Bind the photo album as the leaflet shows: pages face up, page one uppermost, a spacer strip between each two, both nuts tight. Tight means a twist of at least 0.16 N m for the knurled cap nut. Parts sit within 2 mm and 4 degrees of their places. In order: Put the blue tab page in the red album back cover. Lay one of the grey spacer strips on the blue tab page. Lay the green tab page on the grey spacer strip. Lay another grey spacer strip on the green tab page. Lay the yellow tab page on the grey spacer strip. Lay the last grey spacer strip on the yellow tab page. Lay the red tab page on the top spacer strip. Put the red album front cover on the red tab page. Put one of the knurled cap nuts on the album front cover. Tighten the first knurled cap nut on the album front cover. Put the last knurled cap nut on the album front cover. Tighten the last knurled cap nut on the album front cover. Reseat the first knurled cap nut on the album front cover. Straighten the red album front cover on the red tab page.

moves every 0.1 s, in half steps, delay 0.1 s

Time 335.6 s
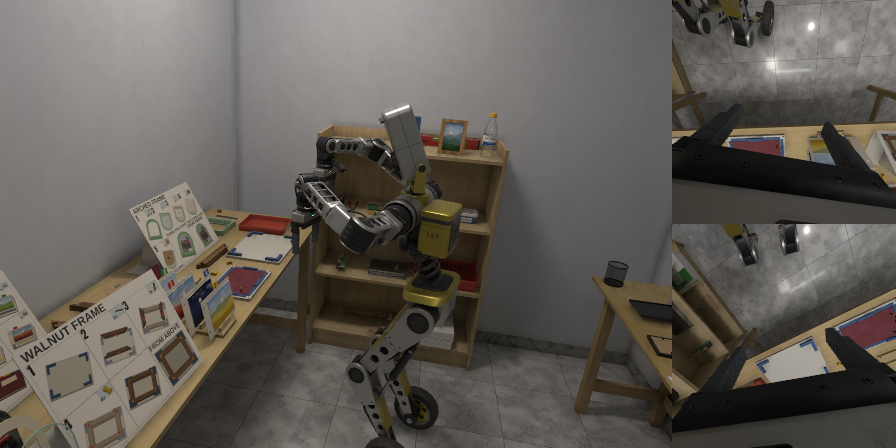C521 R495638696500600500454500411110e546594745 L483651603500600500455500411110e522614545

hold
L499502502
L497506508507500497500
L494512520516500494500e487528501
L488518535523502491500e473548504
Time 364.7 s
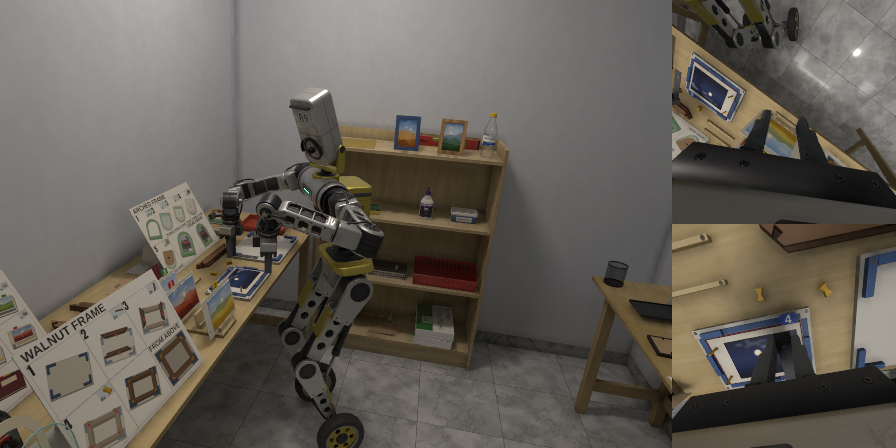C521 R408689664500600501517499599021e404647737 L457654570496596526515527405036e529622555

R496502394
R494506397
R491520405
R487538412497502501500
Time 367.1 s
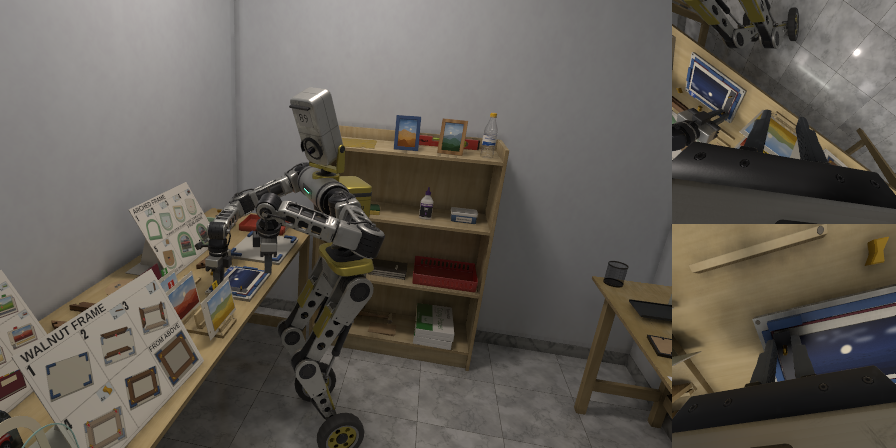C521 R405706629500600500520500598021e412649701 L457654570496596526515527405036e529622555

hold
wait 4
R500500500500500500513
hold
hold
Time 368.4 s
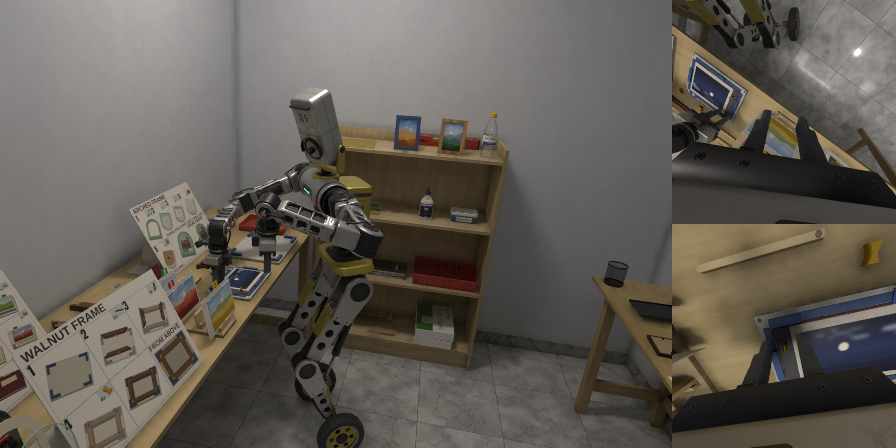C521 R405702629499600499519501598034e411648701 L456654571496596527514527405036e527623555

R481488497483478518500 L450492575500512500500
R477494494482478519500 L446490584500514500500e414502495
R478494493481476521500 L445490586500514500500
R481492492481476521500 L445490586500514500500
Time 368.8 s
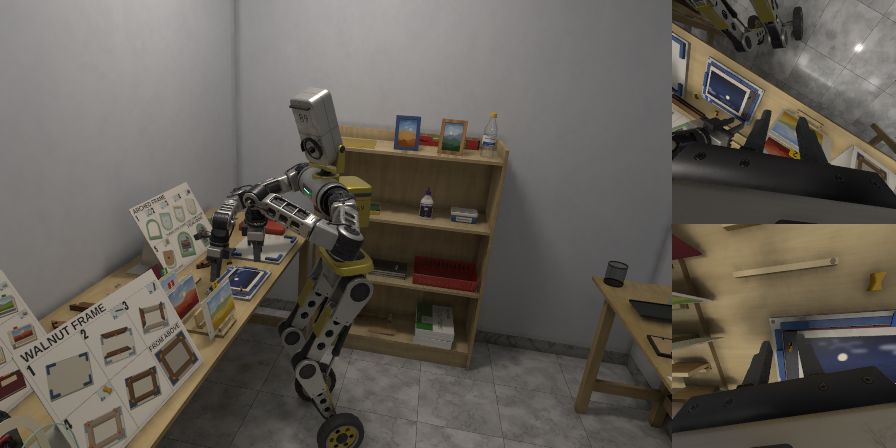C521 R401697628488598487504513599034e408646707 L446652587499596527505527404036e512624553

R481494492481476521500 L444490587500514500500
R478494493481476521500 L443488585502514501500
R480494494481476521500 L443488585502514501500
R481492492481476521500 L445490586500512500500
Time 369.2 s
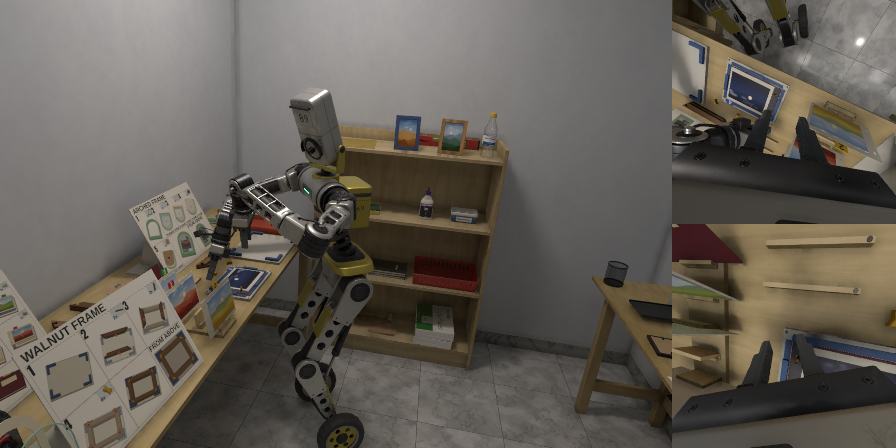C521 R396696626476592470482526595034e406647715 L433650606502596526495526404036e489624557

R481492492481478521500 L446490584500512500500
R483492493481478521500 L446490580502514501500
R483492493481476521500 L457494565502510501500
R481492492481476521500 L473496544500506500500e460488531
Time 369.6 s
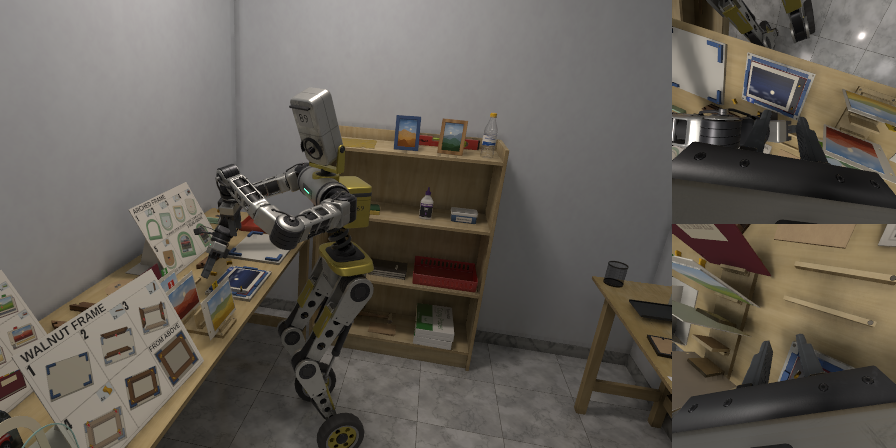C521 R392694625468582452461535585034e405648723 L421647625505596526485527405036e469623567

R483492493481476521500 L484496523499504502500e483486515
R486490493481476521500 L494498508501502503500e495496504
R484490492481476521500
R483488493481476521500
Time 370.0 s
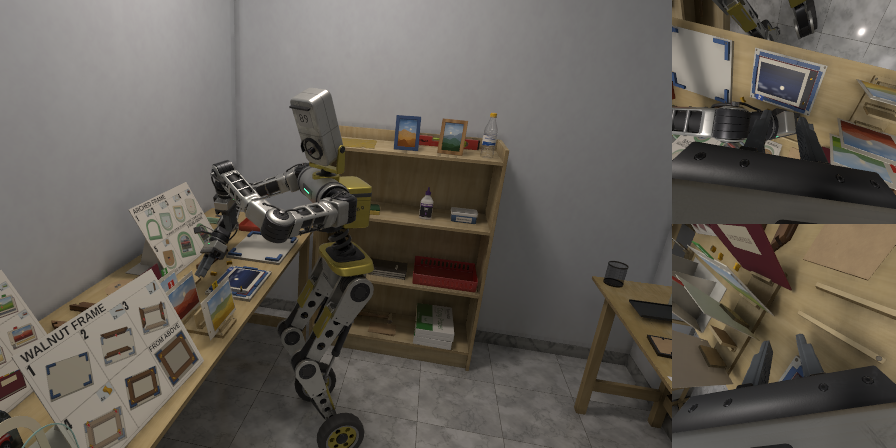C521 R389692623467569435440538571034e405650731 L417647631505596526481526405036e463621572

R483492496481476521500
R484490494479476520500
R487490494479478520500
R487490494481478521500
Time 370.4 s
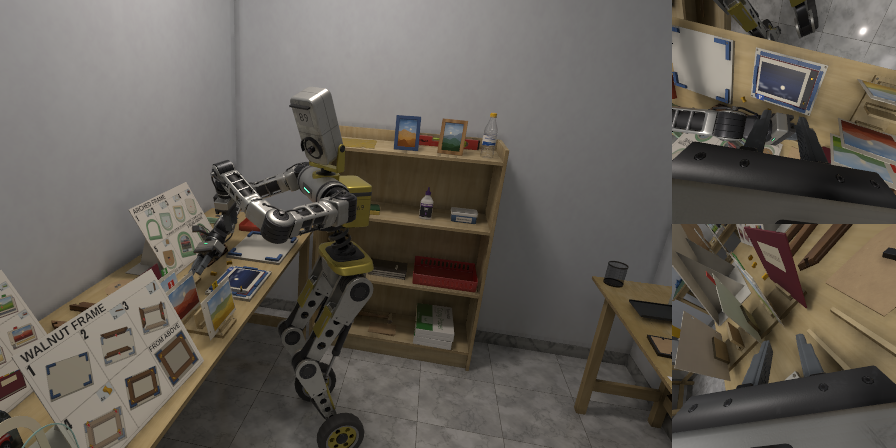C521 R385690622471553420423536552034e406651737 L417647631505596526481527405036e464621572

R486490496481476521500
R486488496481476521500e499498509
R487492491481476521500e497494498
R487496484482478519500
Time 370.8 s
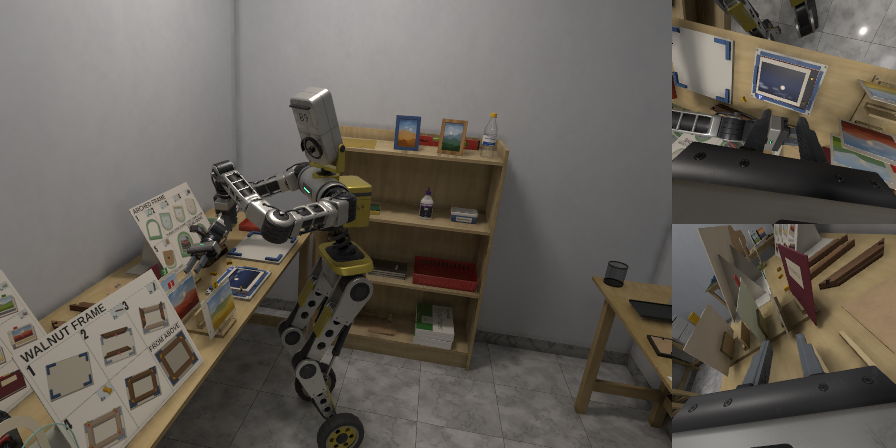C521 R382687620479536409410528532034e406651740 L417647631505596526481527405036e464621572

R484498463488486514500
R483508436494494506500
R485510422
R485506425500500500500
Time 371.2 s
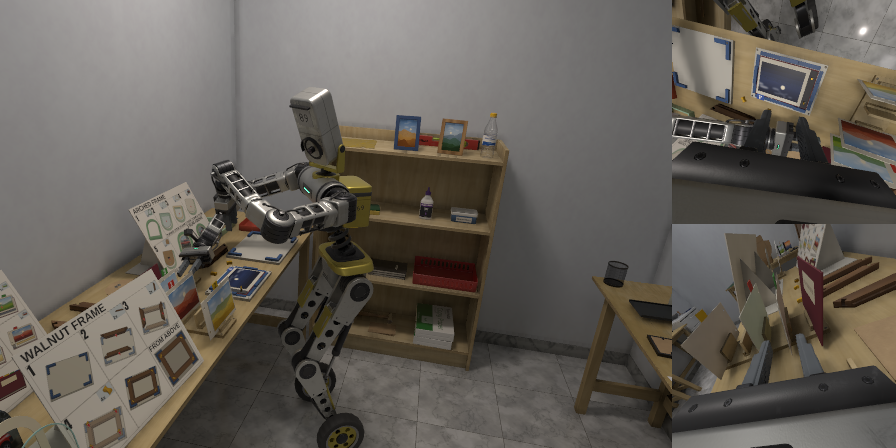C521 R379687614486526404404521520034e404648729 L417647631505596526481526405036e464621572

R489502442
R492500461
R496500478
hold
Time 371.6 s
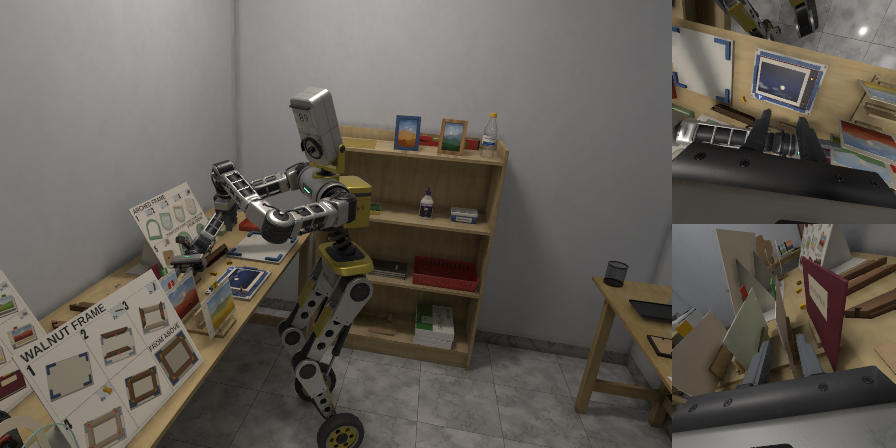C521 R376689599487525404404521519034e406645714 L417647631505596526481527405036e464621572

hold
hold
hold
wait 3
R500500500500500500466
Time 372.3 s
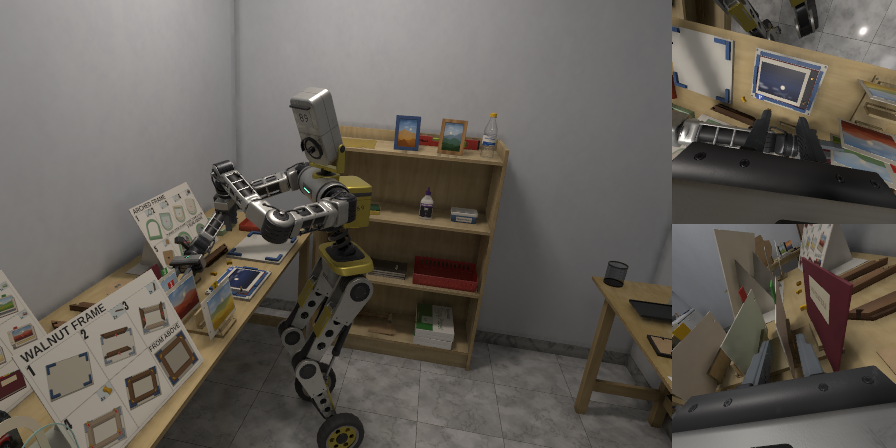C521 R376688598486525404404521519034e406645712 L417647631505596526481527405036e464621572

hold
hold
hold
R499492502
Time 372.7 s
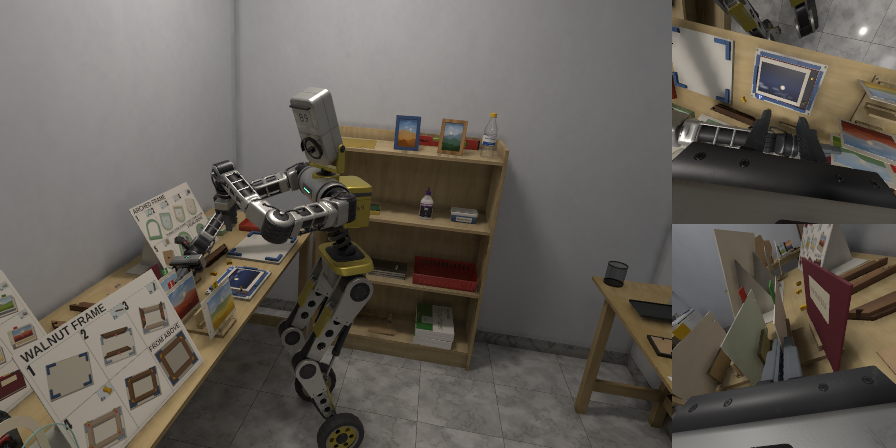C521 R376688598486525404404521519003e406645712 L417647631505596526481527405036e464621572

R497478505
R497470522498500496500
R501472552496500488500
R508478578495500479500
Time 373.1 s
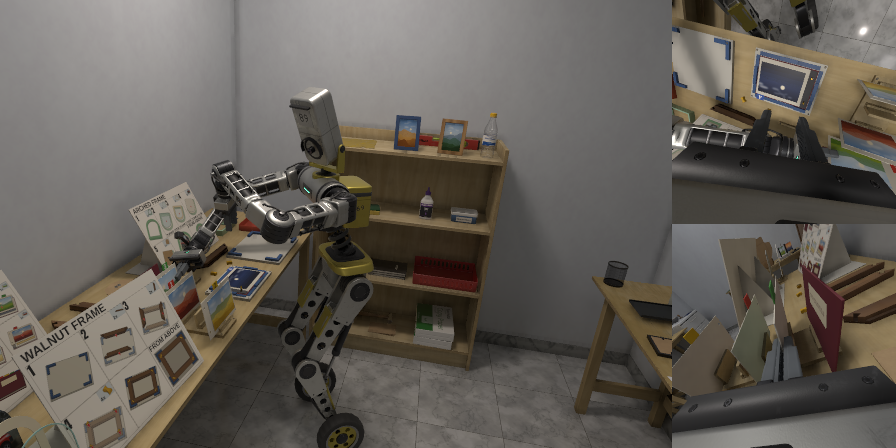C521 R376684602487525404405524519003e405642716 L417647631505596526481527405036e464621572

R512486593495498472500
R515490599494498469500
R516494605494498469500
R518494602494500469500e506474591
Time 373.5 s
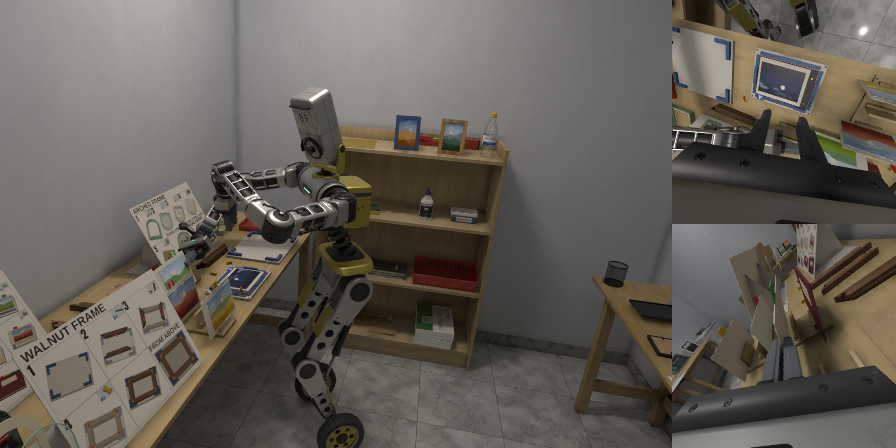C521 R378681622492523403412543518003e401637735 L417647631505596526481527405036e464621572

R520494595494500469500e510476579
R525498584495500468500e514478569
R530502573496500466500e514478558
R539504557499502466500
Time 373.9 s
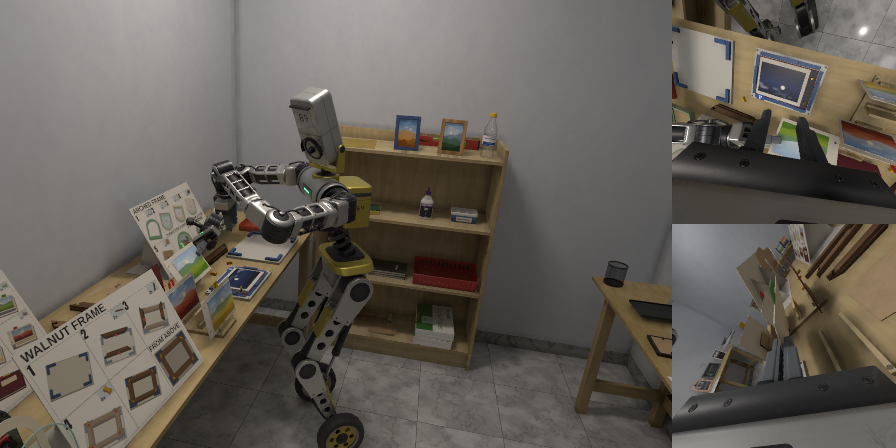C521 R383680643497521402425564516003e404632753 L417647631505596526481527405036e464622572

R546506543500502464500
R551510532500502464500
R551512527500504464500
R555512525502504465500
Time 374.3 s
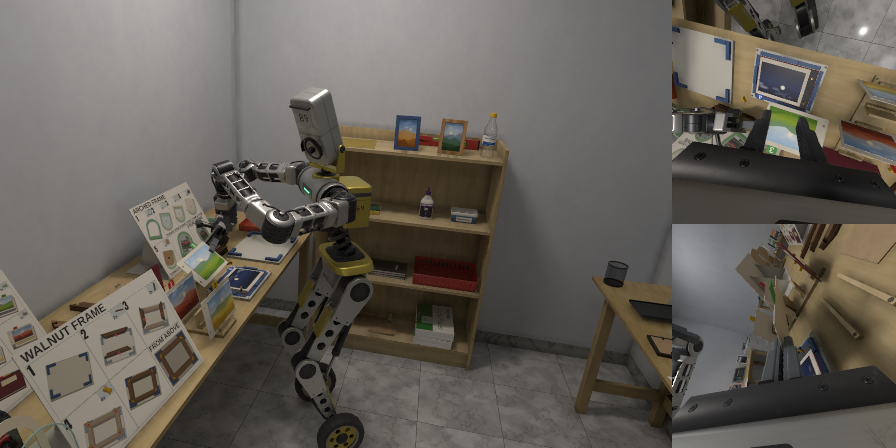C521 R394682652500521402445582518003e407629763 L417647631505596526481527405036e464622572

R555510525502504465500
R554512524500504464500
R554512524500502464500
R555510525502502465500
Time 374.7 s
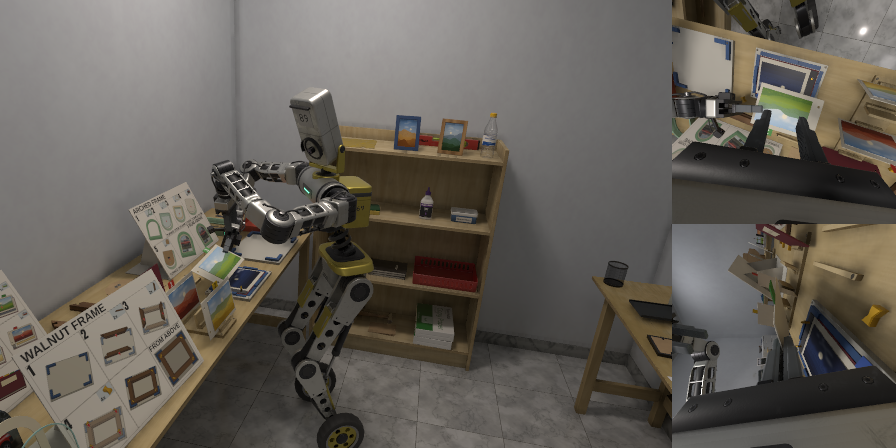C521 R404684657502522402467592520003e410630769 L417647631505596526481527405036e464622572

R554510524503504463500
R552512523502504465500
R548514522501502469500
R535516516500502478500
